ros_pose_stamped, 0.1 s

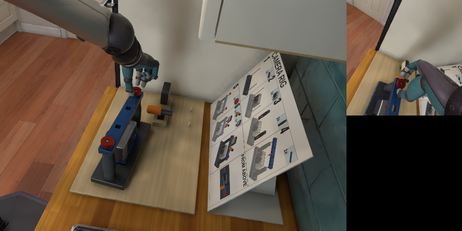R 500 295 173, 1 0 -100, 8 100 0, 38, tips 14 20 124, 24 73 126, 6 73 125, -10 40 66, -21 39 59. Camera 753 -268 643, -18 72 -68, 94 33 10
pose: {position: {x: 0.4997, y: 0.2947, z: 0.1734}, orientation: {x: 0.038, y: 0.999, z: -0.002, w: 0.007}}
gripper: {position: 0.0383}
thumb: {thumb_x: 0.0144, thumb_y: 0.0197, thumb_z: 0.1244}
index: {index_x: 0.0242, index_y: 0.0727, index_z: 0.1257}
middle: {middle_x: 0.0062, middle_y: 0.0734, middle_z: 0.1248}
ring: {ring_x: -0.0098, ring_y: 0.0401, ring_z: 0.0657}
little: {little_x: -0.0211, little_y: 0.0394, little_z: 0.0594}

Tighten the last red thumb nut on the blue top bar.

pose: {position: {x: 0.5006, y: 0.2924, z: 0.1727}, orientation: {x: -0.239, y: 0.971, z: 0.003, w: 0.003}}
gripper: {position: 0.0385}
thumb: {thumb_x: 0.0145, thumb_y: 0.0193, thumb_z: 0.1240}
ring: {ring_x: -0.0099, ring_y: 0.0402, ring_z: 0.0653}
little: {little_x: -0.0216, little_y: 0.0394, little_z: 0.0595}
